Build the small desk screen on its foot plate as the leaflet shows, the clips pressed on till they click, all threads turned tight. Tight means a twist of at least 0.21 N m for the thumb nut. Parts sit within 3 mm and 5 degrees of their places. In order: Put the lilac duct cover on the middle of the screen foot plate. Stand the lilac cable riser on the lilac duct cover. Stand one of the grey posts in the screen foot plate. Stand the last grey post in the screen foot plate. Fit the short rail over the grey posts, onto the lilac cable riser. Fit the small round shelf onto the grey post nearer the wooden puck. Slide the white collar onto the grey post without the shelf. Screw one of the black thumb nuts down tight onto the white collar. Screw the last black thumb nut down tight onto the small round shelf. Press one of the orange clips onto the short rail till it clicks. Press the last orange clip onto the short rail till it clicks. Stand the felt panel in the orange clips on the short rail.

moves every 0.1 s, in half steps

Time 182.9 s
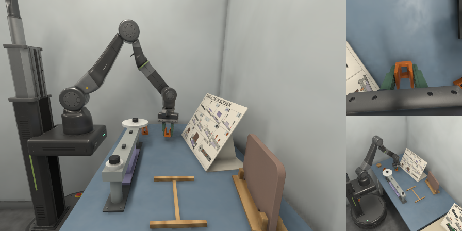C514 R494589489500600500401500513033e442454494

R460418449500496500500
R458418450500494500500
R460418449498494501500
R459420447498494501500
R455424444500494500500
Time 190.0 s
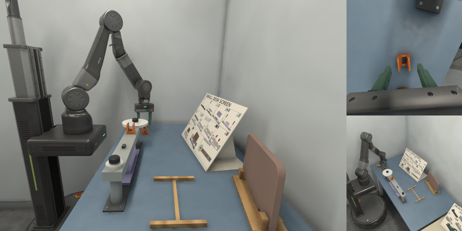C514 R458584516500600499407500464057e417443508

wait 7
R499500498
hold
hold
hold
R501518497
R501536497
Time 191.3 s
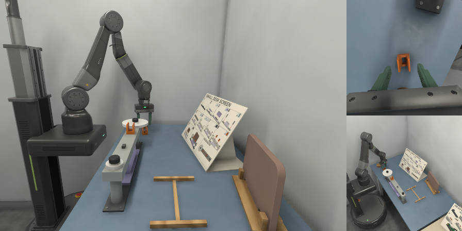C514 R458585516500600499407500464057e419444509

R501546497
R499548498
R499544498
R499536498
R497520499
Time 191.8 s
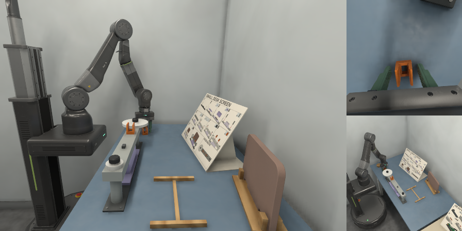C514 R459598516500600499407499464057e429451516

R497506499502500499500
hold
R499500498500500500460
R499500498500500500460
R499498498500500500460
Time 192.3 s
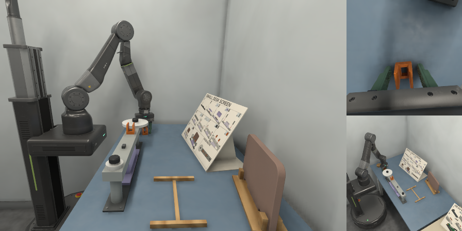C514 R458599516500600500407500464057e430452516

hold
R498498501500500500460
R498500501500500500467
hold
R499500498
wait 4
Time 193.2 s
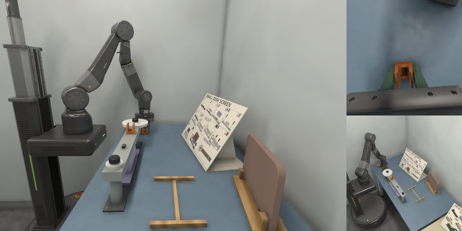C514 R458598516500600500407500464033e430452516

R499470498
R499438498
R499412498
R500400496
R500396482
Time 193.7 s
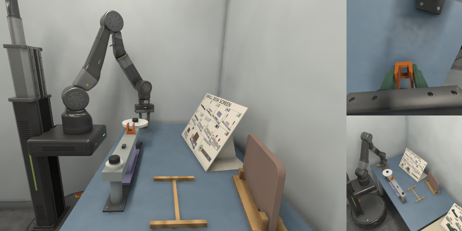C514 R459585515500600500407500464033e416441507

R499402462500502500500
R497418438500506500500
R497432420500506500500
R499442411498506501500
R499448406498508501500
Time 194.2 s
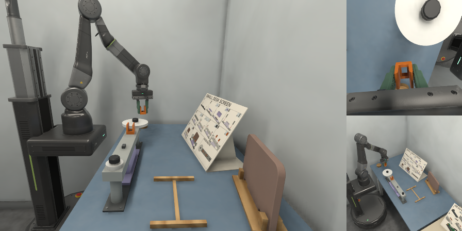C514 R458560499500600500405500468033e397433489

R498450404498508501500
R498450404500508500500
R500450403498506501500
R500452403498506501500
R501460401498508501500
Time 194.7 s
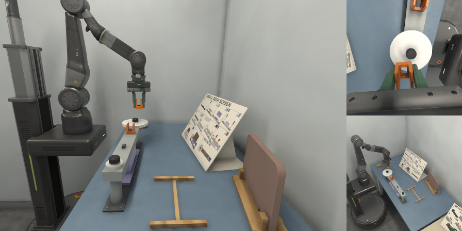C514 R458548476500600501403500474033e387430481

R501470398497508499500
R500486394497508499500
R499502393498508501500
R501520394498508501500
R500532396498508501500
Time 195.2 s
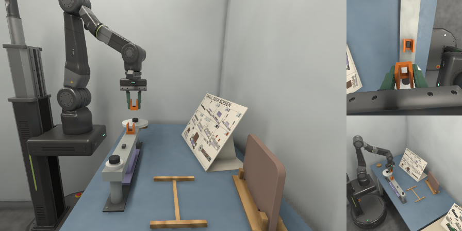C514 R458543448500600501402500481033e391431476

R500540399497508499500
R500544399497508499500
R500544399500508500500
R501544401500508500500
R499544402497506499500
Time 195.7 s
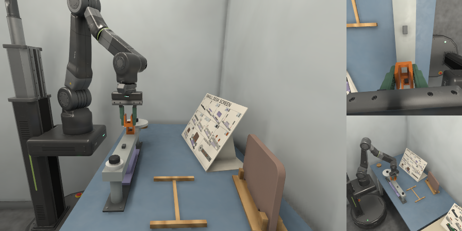C514 R458555419500600501401500490033e406435464

R499542406497506499500
R498534422498506501500
R499526442498504501500
R500512469
R500504491
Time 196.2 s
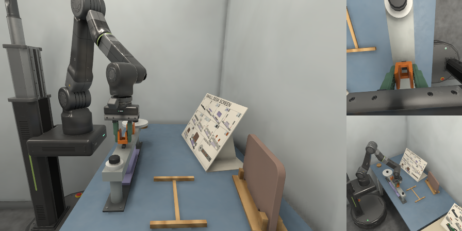C514 R458563400499600500400499493033e414441452

hold
hold
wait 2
R497498504
R498498505
hold
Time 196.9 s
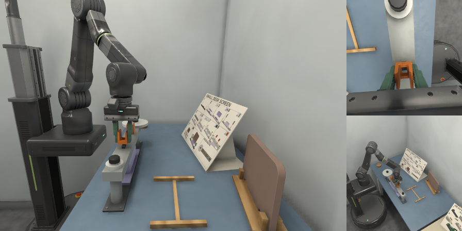C514 R458563400499600500400499493033e414441452

hold
hold
R498508501500502500500
R498518501
R498520501
R498518501
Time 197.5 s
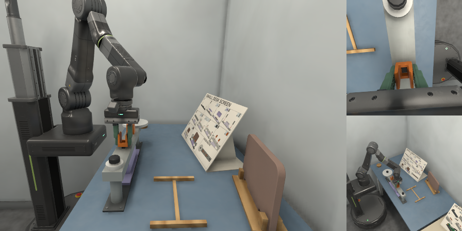C514 R458566400499600500400499494033e416442451

R497518504
R497520504
R499522503
R498530501
R498532501
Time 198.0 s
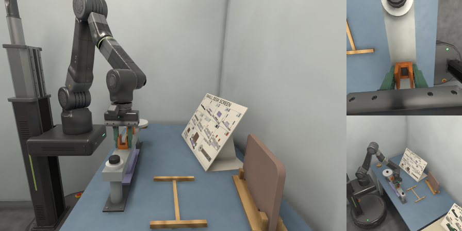C514 R458568401500600500400500494033e417443450

R498528501
R499518503
R499506503
R498500501
R498496501
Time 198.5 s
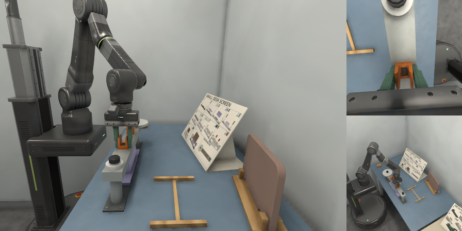C514 R458568401500600500400500494033e417443450

hold
hold
R498496501500500500514
hold
hold
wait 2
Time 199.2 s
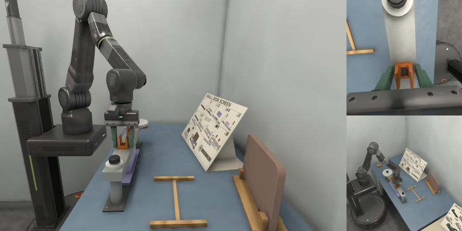C514 R458568400500600500400500494047e417443450

hold
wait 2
R499476503
R499450503
R497430504
R497426504
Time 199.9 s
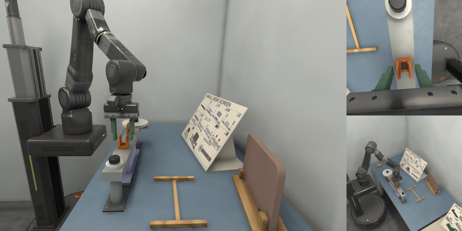C514 R458561401500600500400500494047e412440454

R498434501
R498450501
R501472502
hold
hold
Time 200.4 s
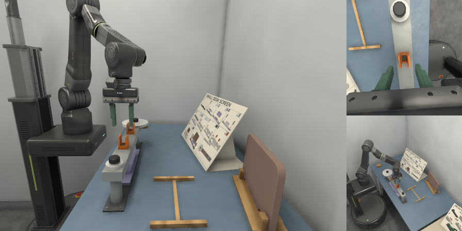C514 R458548401500600500400500494047e407437457

R498500501
hold
hold
B500497500
B500491500
B500482500
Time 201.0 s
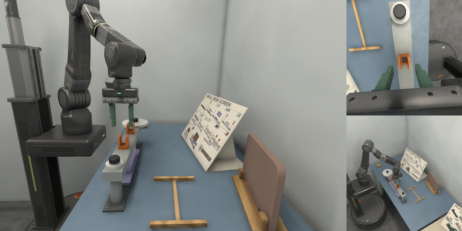C514 R458548399500600500400500494047e407437456

B500473500
B500463500
B500455501
B500448501
B500443500
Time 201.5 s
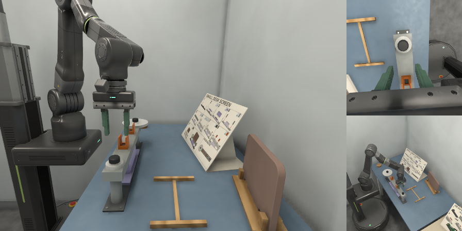C514 R459548376500600500400500494047e408437435

B500438500
B501434501
B501431501
B500429500
B500430500
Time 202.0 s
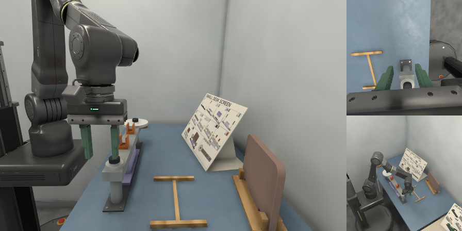C514 R462548339500600500400500494047e411437400

B500432501
B500435501
B500439500
B500444500
B500450501
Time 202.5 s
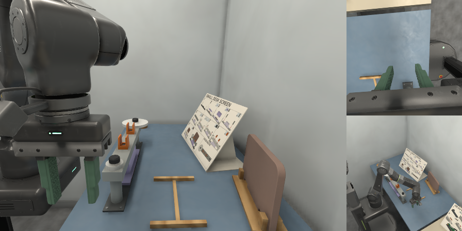C514 R464548306500600500400500494047e413437366

B500458501
B500467500
B500475500
B500484500
hold
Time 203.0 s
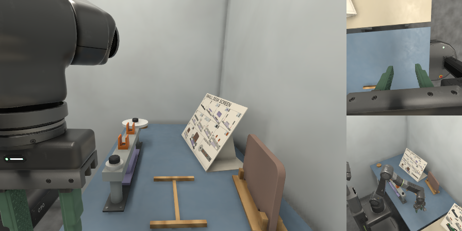C514 R465548292500600500400500493047e414437349

hold
hold
R521498519 B500499500
R545496535500502500500
R567494551500504500500
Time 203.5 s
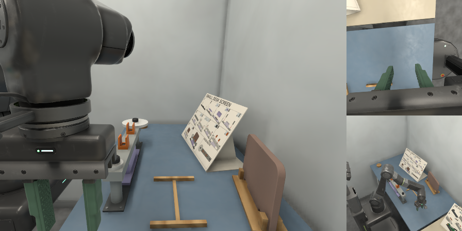C514 R472548297500600500400500495047e416437350

R577492562
R582492568500504500500
R581492566
R581492566502504499500
R581492566501504497500
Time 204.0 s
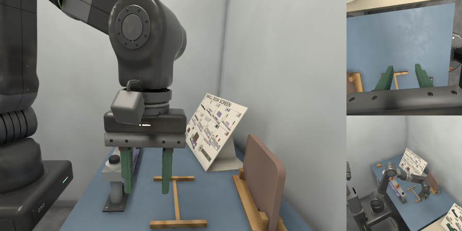C514 R492546313499600500400499498047e425440355

R579492565499504498500
R579492565
R581492566502504499500
R581492566502504499500
R580492564500504500500
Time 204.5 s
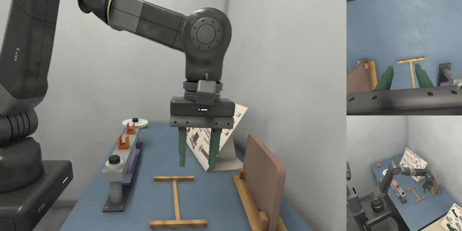C514 R516544332499600500400499502047e437445361

R580492564500504500497
R580492564
R580492564501502497500
R580492564501504497500
R579492565
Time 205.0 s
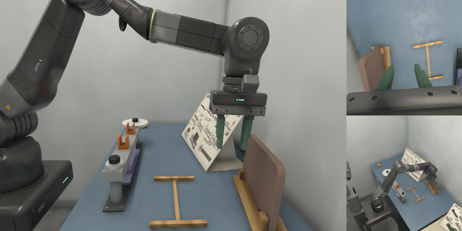C514 R536542348499600500400499504044e451454368

R579492565500504500500
R580492564500504500500
R580492564501504497500
R580494564501504497500
R577502562500504500500
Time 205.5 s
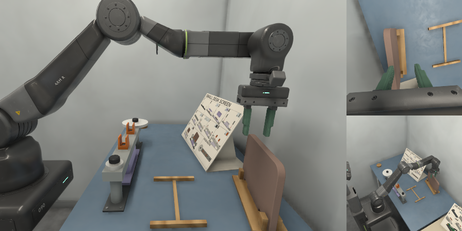C514 R560541367500600500400500508044e467470376

R569516555
R543532536
R517540516501502497500
R504526503
hold
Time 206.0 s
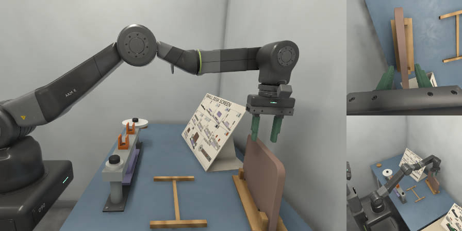C514 R568548374500600500401500510044e476485381

R497500499
R497500499
R497502499
R498516496
R498532492
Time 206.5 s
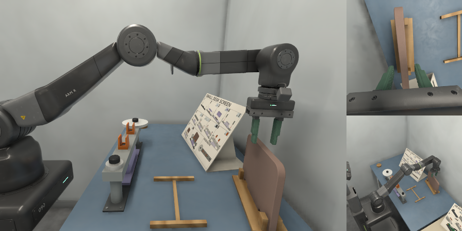C514 R568550373500600500400500510044e476485380

R498544492
R498548496
R498544501
R498536501
R497518499
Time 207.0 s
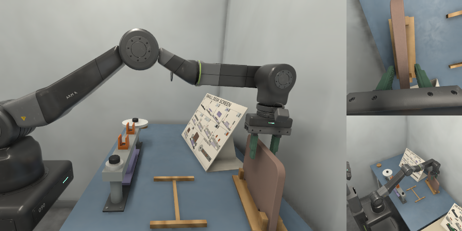C514 R569562372500600500400500510044e477487380

R497504499
hold
R498498501500500500492
hold
hold
hold
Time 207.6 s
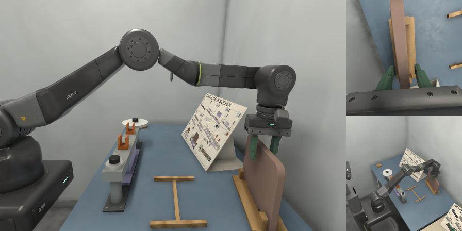C514 R569562372500600500401500510040e478487380

R497498499500500500492
R497498499500500500492
R497498499500500500492
R498498501500500500492
R498498501500500500492
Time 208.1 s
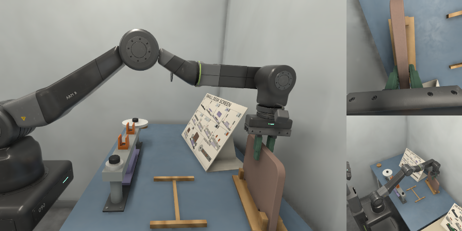C514 R569562372500600500401500510020e478487380

R498500501500500500492
hold
hold
R497500499500500500492
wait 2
R498478501
R498456501
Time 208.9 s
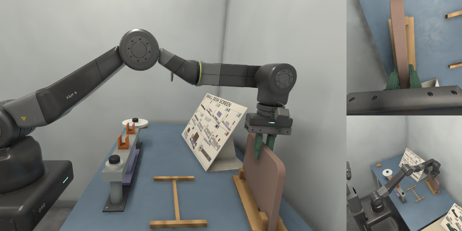C514 R569561372499600500401499510018e477487380

R498438501
R497434499
R497420499
R494410501
R472408503500498500500
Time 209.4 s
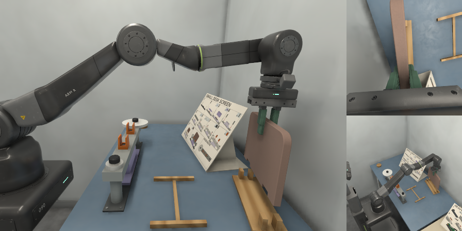C514 R568540373499600500400499510018e476484380

R447418507
R420442510500496500500
R401468513500496500500
R392482513500496500500
R391482511500496500500
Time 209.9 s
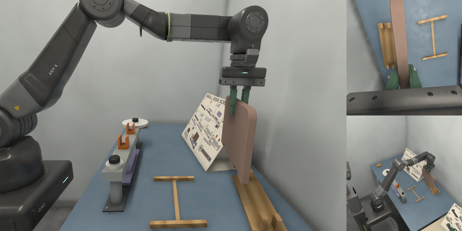C514 R544529375500600500400500506018e455459380

R392482513500496500500
R393482515500496500500
R395484518501496502500
R396484525501496502500
R398484533501496502500
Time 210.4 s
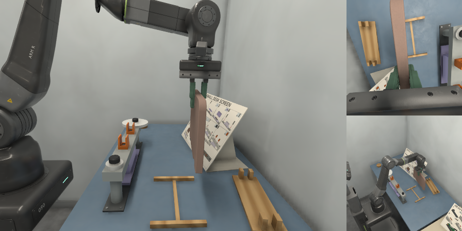C514 R516525380500600500400500503018e430441380

R399482541500496500500
R404484549498496501500
R409486556500496500500
R412486561501496502500
R410484562501496502500
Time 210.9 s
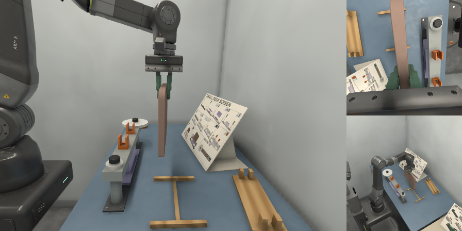C514 R491522395500600500400500499018e407433380

R411486564500496500500
R413486563
R413486563501496502500
R413486563501496502500
R415486562
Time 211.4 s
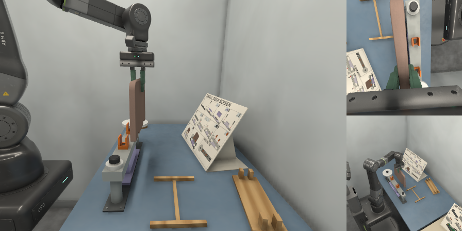C514 R468519412500600499400500496018e390430376

R419488557502496499500
R437502544
R461514529501498502500
R483512515
R496504505
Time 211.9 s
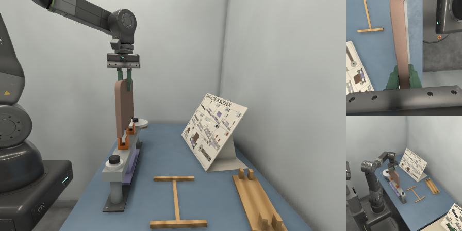C514 R456520420500600500400500494018e384430372

hold
hold
hold
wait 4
R503508496
R506518495
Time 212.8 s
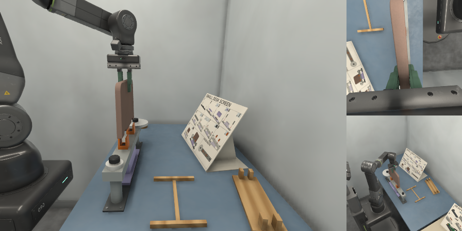C514 R456521420500600500400500494018e384430373

R504522495
R501524497
R499536498
R499544498
R500540500
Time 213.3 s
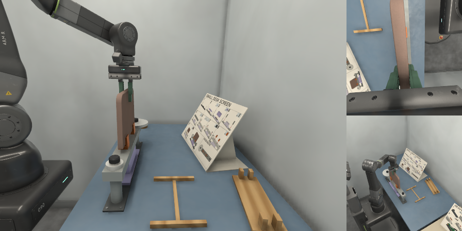C514 R457530419500600500400500494018e387430375

R499528498
R499514498
hold
hold
R500502500500502500514
hold
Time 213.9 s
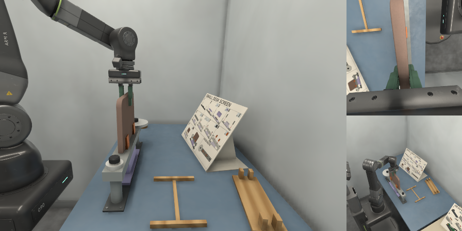C514 R457534419500600500400500494018e389430377

R500502500500500500500
hold
hold
hold
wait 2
R499470498
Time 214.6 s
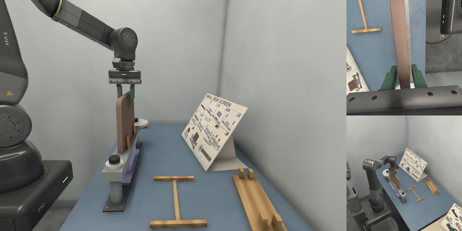C514 R457534420500600500400500494032e389430377

R496442497500500500519
R485426492
R469424484500500500540
R451426471500500500540
R439434464500500500540
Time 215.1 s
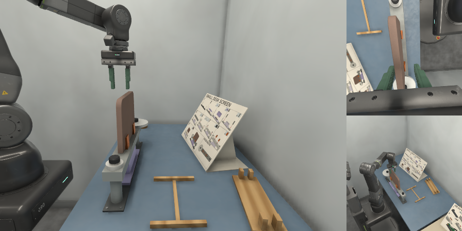C514 R451516416500600500400500494053e378430366

R443450469500500500540
R459464476500500500538
R478480489
R494494497499500503500
hold
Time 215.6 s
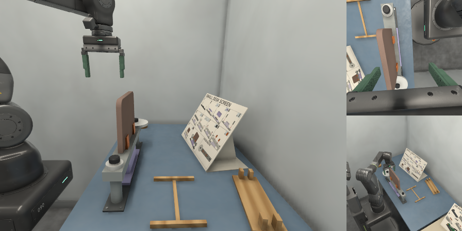C514 R441508411500600500400500494110e369432356

hold
hold
hold
hold
hold
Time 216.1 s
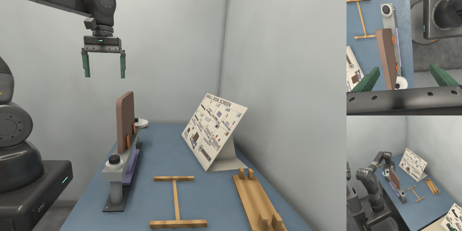C514 R442508411499600500400499494110e369432357

hold
hold
hold
hold
hold
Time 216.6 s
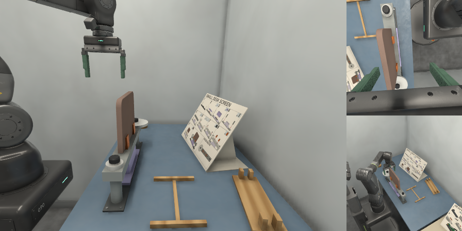C514 R442508411500600500400499494110e369432357

done
